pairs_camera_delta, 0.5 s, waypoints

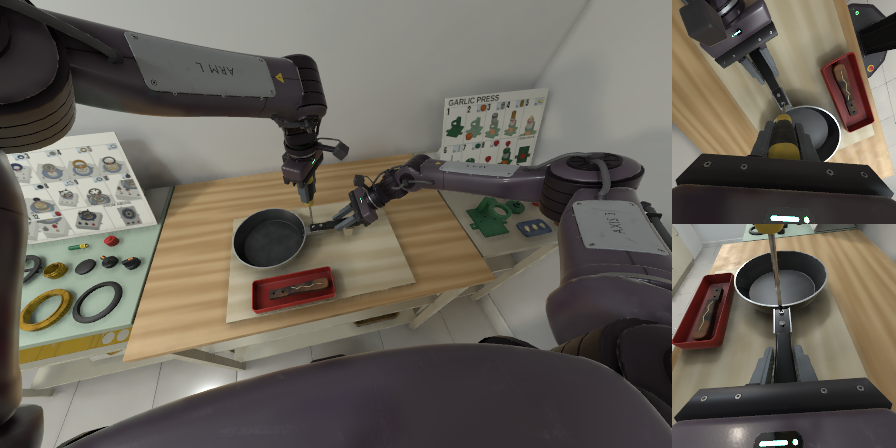R 7 -5 703, -75 50 42, -20 -79 58, 28. L -71 -79 576, 0 60 80, -37 74 -56, 29. Base. Camera 632, 0 -60 -80

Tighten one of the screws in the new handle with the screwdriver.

R: position x=+0 y=+0 z=+0 rotation rx=+0.1 ry=+0.0 rz=+0.2 grip=-28 | L: position x=+0 y=-2 z=-1 rotation rx=-0.1 ry=-32.7 rz=-43.9 grip=-29 | base forward=+0 left=+0 turn_left=+0.0
